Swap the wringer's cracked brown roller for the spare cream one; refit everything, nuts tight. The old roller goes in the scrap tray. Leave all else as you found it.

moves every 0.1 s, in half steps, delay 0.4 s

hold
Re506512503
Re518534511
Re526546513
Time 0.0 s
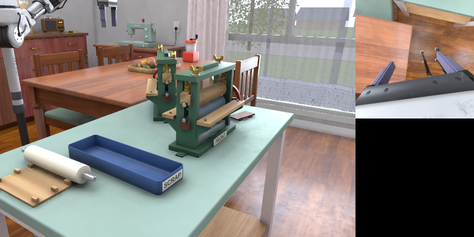C519 R419516605500600500484500401110e342486642

Re521534509
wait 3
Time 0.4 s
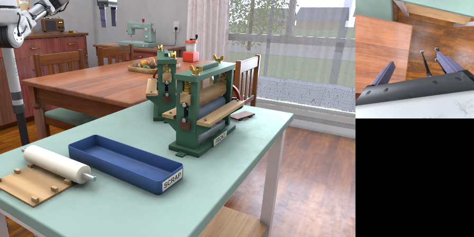C519 R420516605500600500484500401110e346491643

hold
B503499499
B511495498
B522489495
B534483493
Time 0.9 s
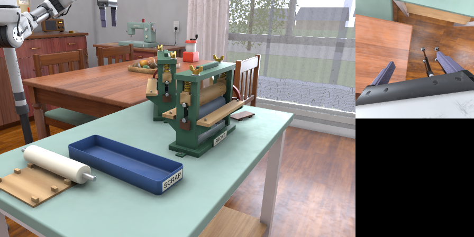C519 R419516605500600500484500401110e347493644

B544478490
B551474489
B555472488
B558471488
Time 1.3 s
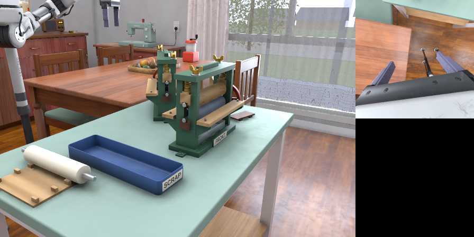C519 R427516598500600500483500402110e355493637

B559470487
B558471487
B554473488
B547476490
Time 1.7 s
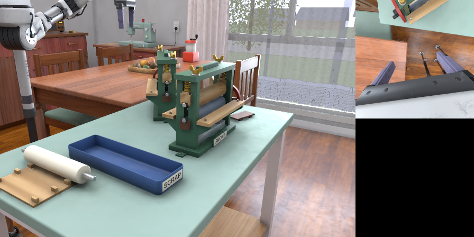C519 R449516577500600500479500402110e378493619

B539480492
B529485494
B519491496
hold
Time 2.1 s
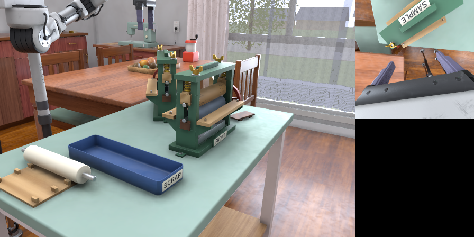C519 R470517555500600500476500403110e400493599

hold
hold
hold
hold
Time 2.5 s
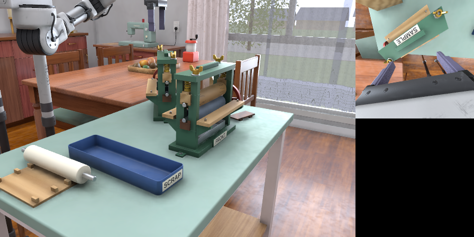C519 R478517546500600500475500403110e409493592

hold
hold
R507500493500508500460e501486494
R520500483500520500460e508474487
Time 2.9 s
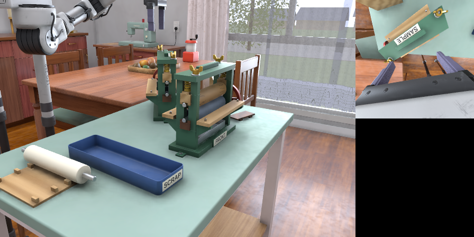C519 R477516547500600500475500403110e408493592

R537500469500534500460e534480479
R549500458500548500500e558498474
R557500450500556500460e567500467
R559502448500560500462e558484461
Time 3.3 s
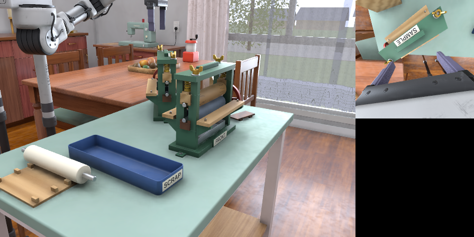C519 R479516545500600500468500405110e409490591

R559500448502560499500e558484457
R559500448500560497500e563500458
R561502447499560498500e566510455
R562502449499560498500e564510452
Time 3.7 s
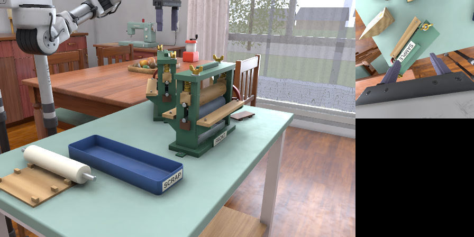C519 R490517535499600500435499424070e422488584

R559502448500560500500e562510449
R559502448500560500500e558508444
R559502448499560498500e554506442
R561502447499560498500
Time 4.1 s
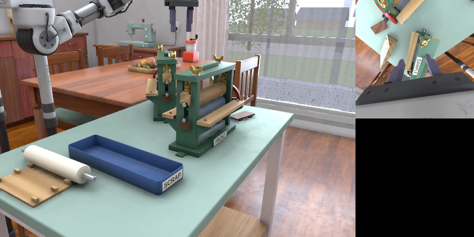C519 R502517526500600500411500455053e432489577

R561502447500560497500
R559502448500558497500
R557502450502558499500
R554504455500554500500e535500429
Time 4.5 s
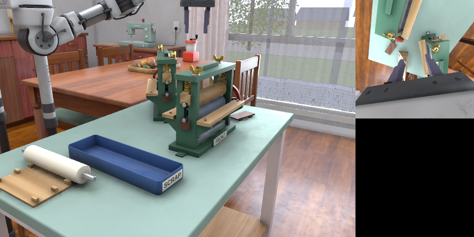C519 R516517514499600500400499503053e448491561

R542506466499542498500e523498447
R527504479499526498500
R511502492500512497500
hold
